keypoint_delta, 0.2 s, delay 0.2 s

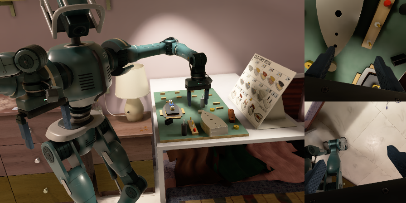R -302 328 616, 0 100 0, -56 0 -83, 110. L 188 482 1135, -1 100 0, -99 -1 -16, 71. Base. Camera 603, -2 38 93, 100 6 0

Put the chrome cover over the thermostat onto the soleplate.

R500500500 L553505448466501488538500511
